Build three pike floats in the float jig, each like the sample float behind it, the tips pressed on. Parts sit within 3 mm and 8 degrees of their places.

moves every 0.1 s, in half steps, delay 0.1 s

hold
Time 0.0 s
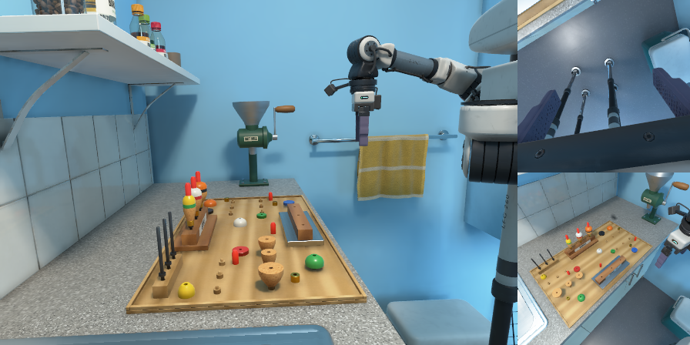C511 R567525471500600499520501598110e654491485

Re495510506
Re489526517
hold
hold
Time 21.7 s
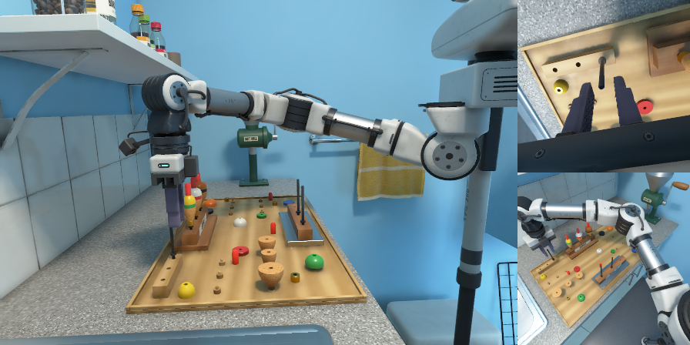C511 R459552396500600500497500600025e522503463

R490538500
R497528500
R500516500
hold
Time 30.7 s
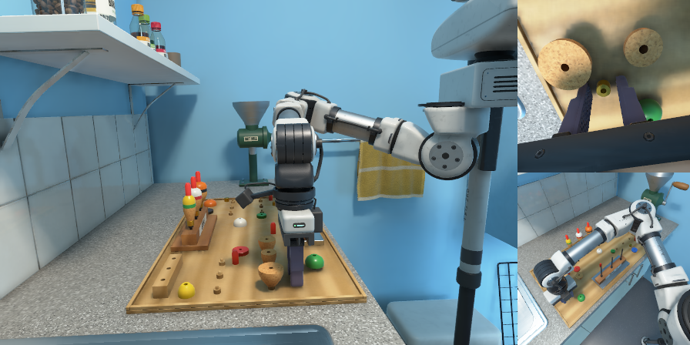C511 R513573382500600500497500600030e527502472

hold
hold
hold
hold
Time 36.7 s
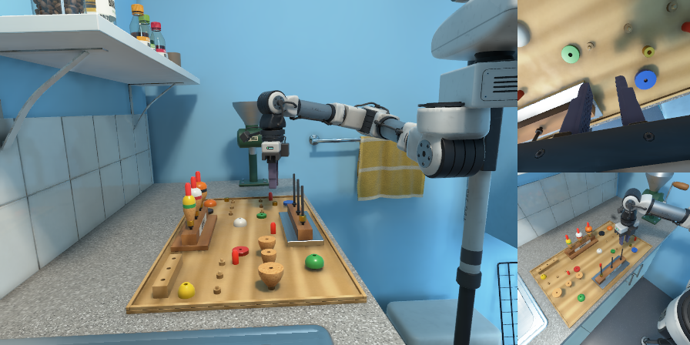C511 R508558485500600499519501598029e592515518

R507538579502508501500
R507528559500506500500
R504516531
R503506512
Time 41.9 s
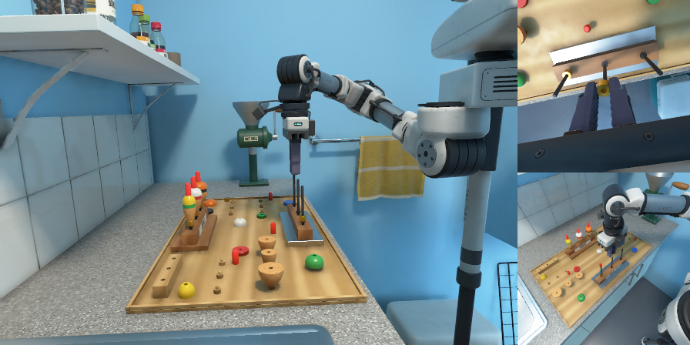C511 R520538443500600500497500600015e580495510

R504510501
R510518500
R510524500
R504524501
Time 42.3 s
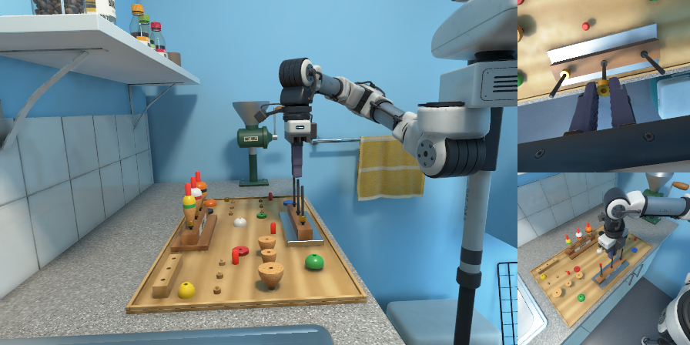C511 R521541444500600500497500600015e581497511

R500538500e502510504
R500554500
R502566501
R500570500
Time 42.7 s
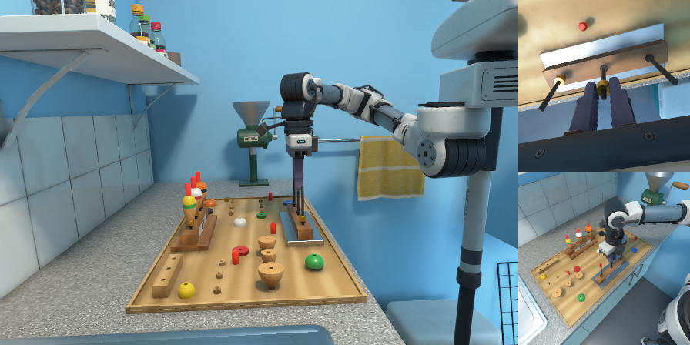C511 R521550444500600500497500600015e581499512

R500560500
R501544498500500500513
R500522500
R500508500
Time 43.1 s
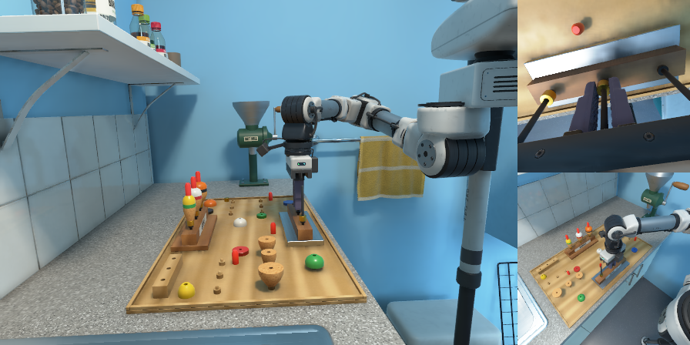C511 R521561444500600500497500600015e580505514

hold
hold
hold
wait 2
R500468500
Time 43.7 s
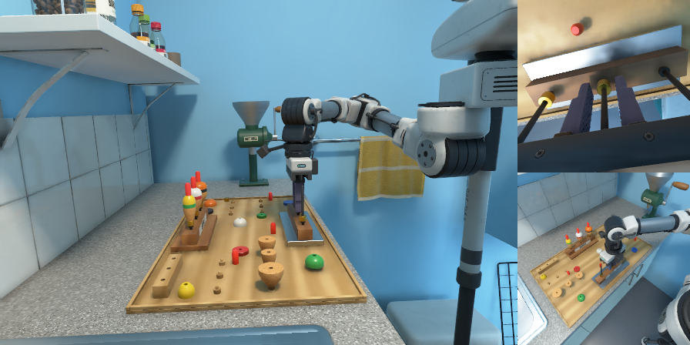C511 R521561444500600500497500600028e580505514

R499436502
R499406502
R498400506500502500500
R488416519500510500500e511460489
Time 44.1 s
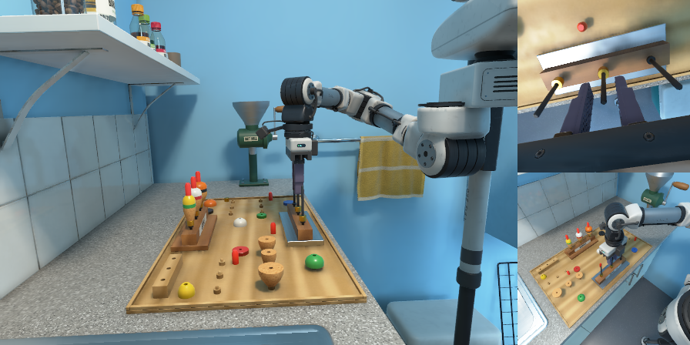C511 R521544444500600500497500600028e581498512

R474448536500522500503e513472493
R462484552500532500500e512486497
R456512559498536499500
R452524564500538500500
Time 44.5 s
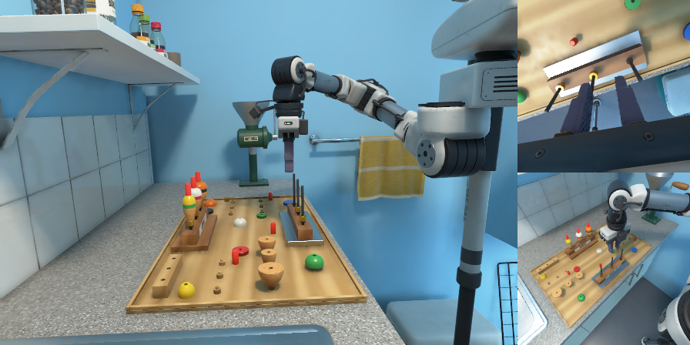C511 R515539453500600500517500599031e584495511

R451528566500540500500
R451528566500540500500
R452528564500540500500
R454526565502540501500
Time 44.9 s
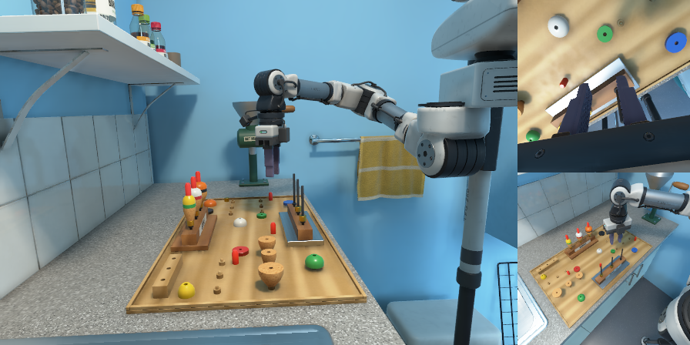C511 R505545467501600499544500590031e583497512

R454526565502540501500
R452526564502540501500
R451528563500540500500
R452528564500540500500
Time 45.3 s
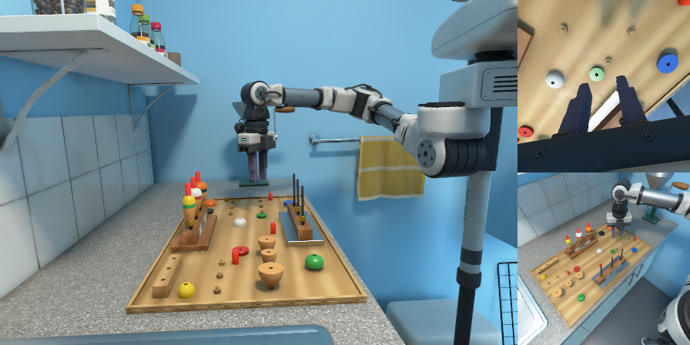C511 R496550479500600500565500576031e581498512

R453526567502538501500
R452526564502538501500
R452526564502540501500
R452528564500540500500
